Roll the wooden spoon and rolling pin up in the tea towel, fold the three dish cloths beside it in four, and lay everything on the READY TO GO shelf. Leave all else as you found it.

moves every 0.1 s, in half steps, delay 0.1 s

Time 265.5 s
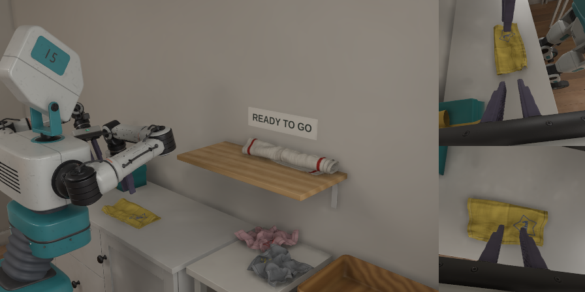C517 R408672673514598514572500431035e450602609 L368660714540582460429500429026e278619702

hold
L498500499500500500500
hold
R500502500 L500500500
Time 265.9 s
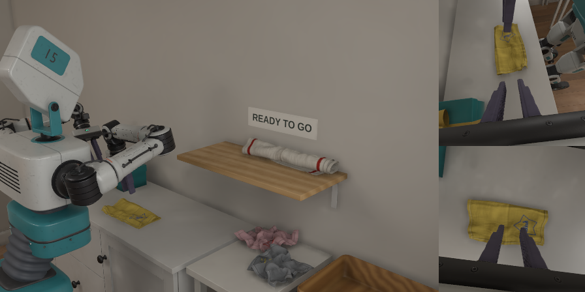C517 R408672674514598514571500429035e450602610 L368660714541582460430500429026e278619702

R499508502
R499516502500502500500
R500526504
R500534504
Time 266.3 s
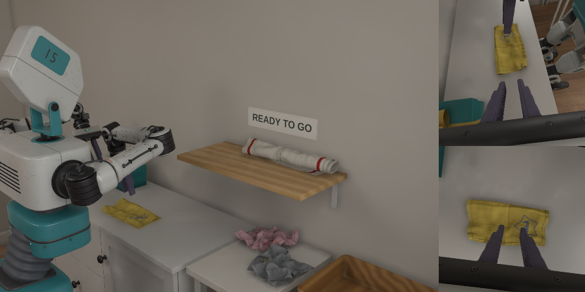C517 R407675674515598514570500429035e450603610 L368660714541582460430500429026e278619702

R499536506
R499536506
R499538506
R499536506503500499500
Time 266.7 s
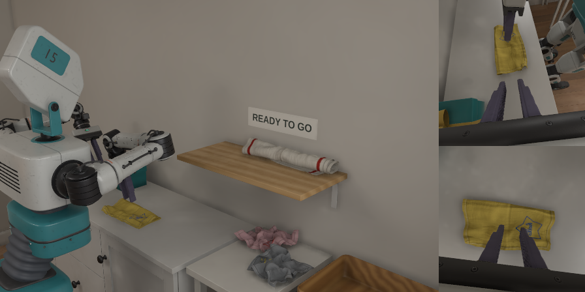C517 R407683675515598514570500429035e449607611 L368660714541582460430500429026e278619702

R500536504
R500536504
R499536506
R497536505
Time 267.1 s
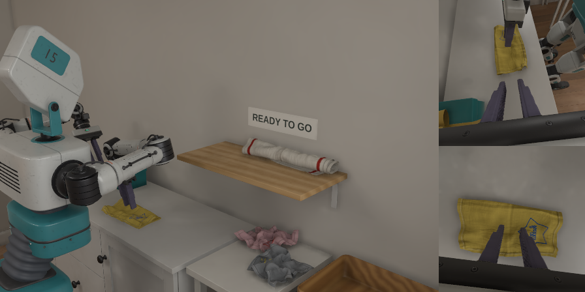C517 R407691676515598515570500429035e448611613 L368660714541582460430500429026e278619702

R498528503
R501520503
R502510501
R500504500
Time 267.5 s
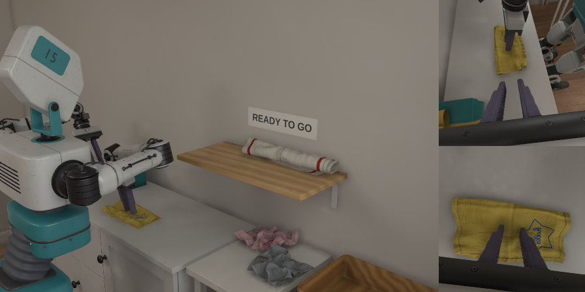C517 R407696677515598515570500429035e447615614 L368660714541582460430500429026e278619702

hold
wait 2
R500502500
R500504500
R500506500
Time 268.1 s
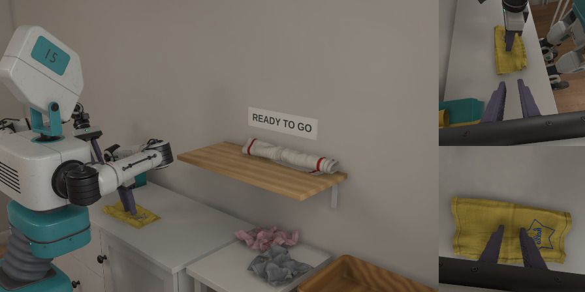C517 R407697677515598515570500429035e447615614 L368660714541582460430500429026e278619702

R500506500
R500506500
R500506500
R500506500500500500497
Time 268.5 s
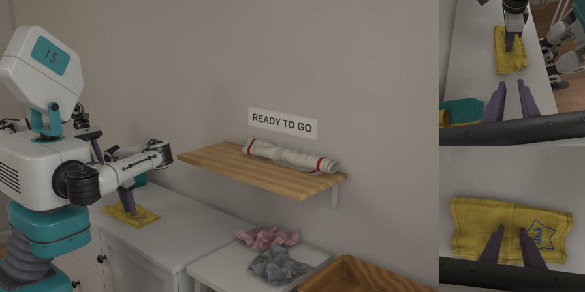C517 R407698677515598515570500429035e447616614 L368660714541582460430500429026e278619702

R500504500500500500509
hold
hold
hold
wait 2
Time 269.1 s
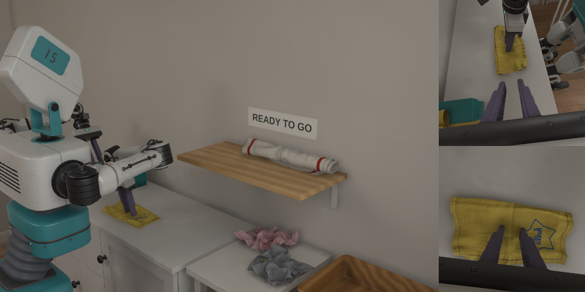C517 R407698677515598515570500429033e447616614 L368660714541582460430500429026e278619702

hold
R500506500500500500497
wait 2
R501506498500500500497
hold
R500506500500500500497
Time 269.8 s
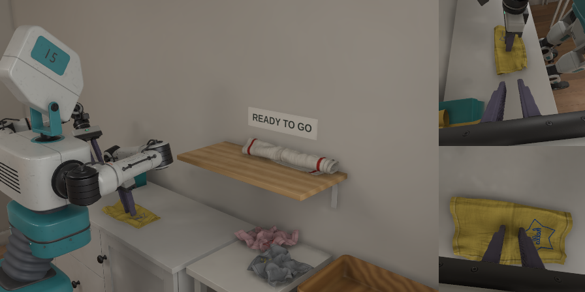C517 R407698677515598515570500429029e447616614 L368660714541582460430500429026e278619702

hold
R500506500499500502497
hold
R501506498500500500497
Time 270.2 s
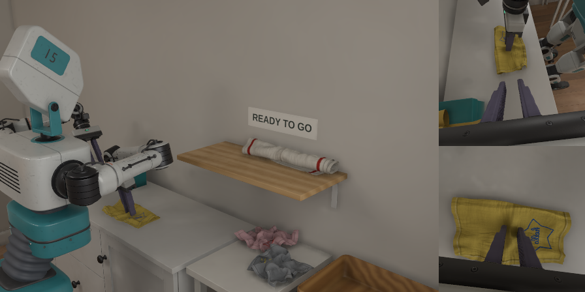C517 R407698677515598515570501429024e447616614 L368660714541582460430500429026e278619702

hold
R500506500500500500497
hold
R500506500500500500497
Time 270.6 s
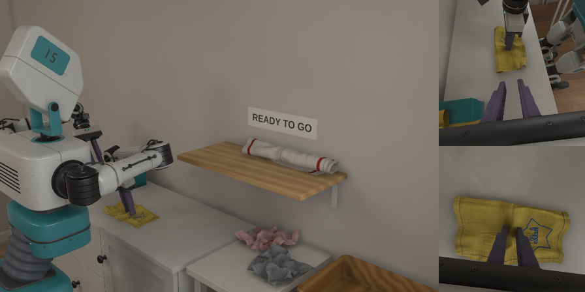C517 R407698677515598515570501429019e447616614 L368660714541582460430500429026e278619702

hold
R500506500498500499497
hold
R500508500500500500497
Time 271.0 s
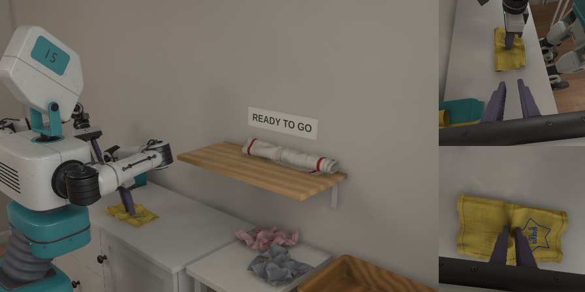C517 R407698677515598515570500429014e447616614 L368660714541582460430500429026e278619702

hold
R501506498500500500497
hold
hold
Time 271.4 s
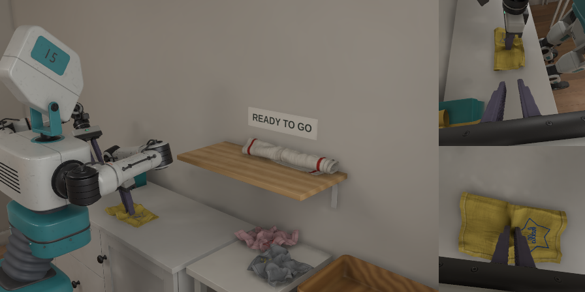C517 R407698677515598515570500429010e447616614 L368660714541582460430500429026e278619702

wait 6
R503506499499500502495
R503506499499500502495
R500506500500500500495
hold
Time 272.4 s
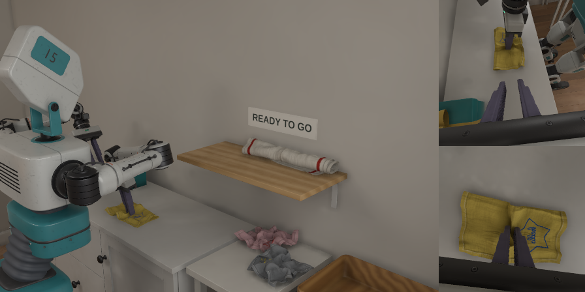C517 R407698677515598515570501429004e447616614 L368660714541582460430500429026e278619702

hold
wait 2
R500494500
R501486498
R503472499
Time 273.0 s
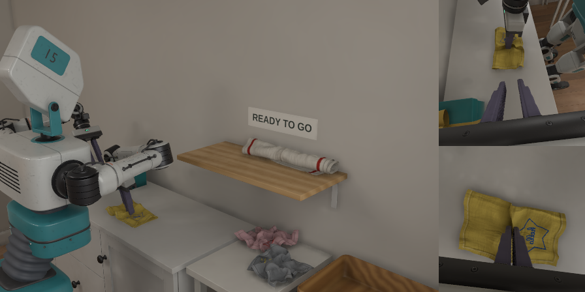C517 R407697677515598515570500429004e447615614 L368660714541582460430500429026e278619702

R500458500
R500448500
R500444500
R500440500
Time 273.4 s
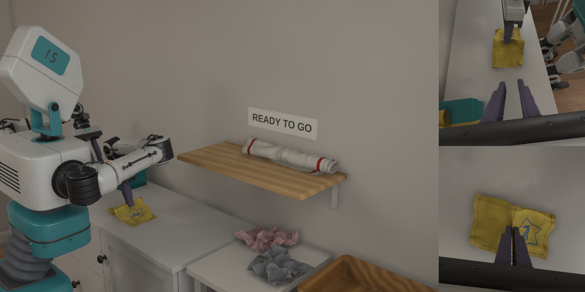C517 R407688677515598515570501429004e448611613 L368660714541582460430500429026e278619702

R500438500
R500440500
R498440499
R498440499
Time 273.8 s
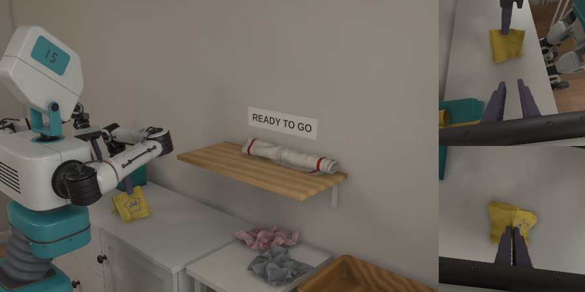C517 R407674677515598515570501429004e448604612 L368660714541582460430500429026e278619702

R498442499
R497446498
R497454498
R499466497
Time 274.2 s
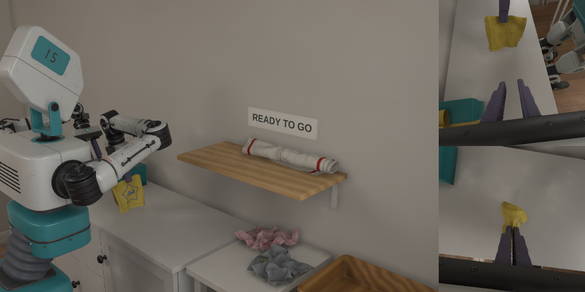C517 R406662677515598515570501429004e447598611 L368660714541582460430500429026e278619702

R498476499
R500488500
hold
hold
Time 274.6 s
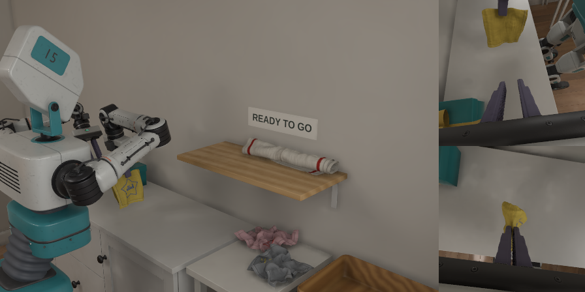C517 R406657676515598515570500429004e446595610 L368660714541582460430500429026e278619702

hold
hold
hold
hold
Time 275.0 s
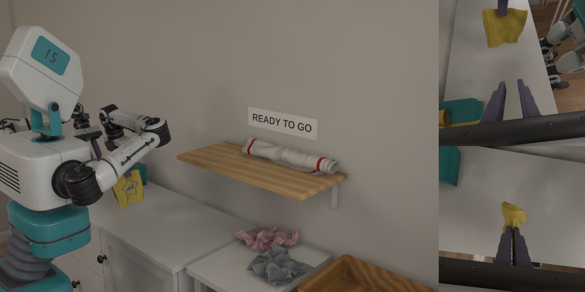C517 R406657677515598515570500429004e446595610 L368660714541582460430500429026e278619702

hold
hold
hold
hold
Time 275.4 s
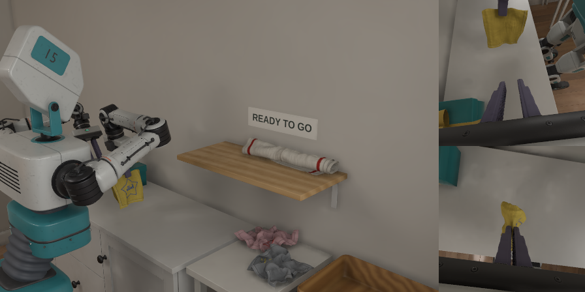C517 R406658676515598515570500429004e446595610 L368660714541582460430500429026e278619702

hold
hold
hold
hold
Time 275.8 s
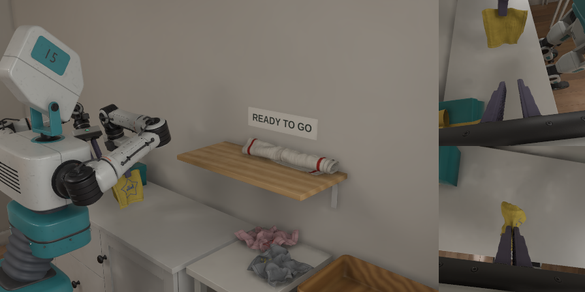C517 R406658676515598515570500429004e446595610 L368660714541582460430500429026e278619702

hold
hold
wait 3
R500486500
R500470500503500499500
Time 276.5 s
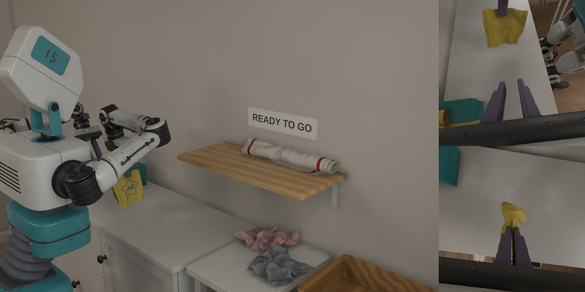C517 R406657676515598515570500429004e446595610 L368660714541582460430500429026e278619702

R502452501504500500500
R504438500507500500500
R507428500507500500500
R510420499507498500500
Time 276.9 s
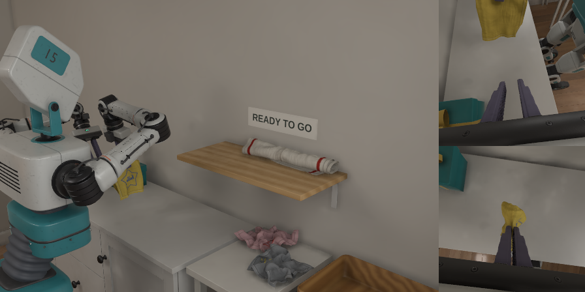C517 R407646677515597519570503429004e446591609 L368660714541582460430500429026e278619702

R512416500509500500500
R513416498509500500500
R515418497509500500500
R518420497507500500500
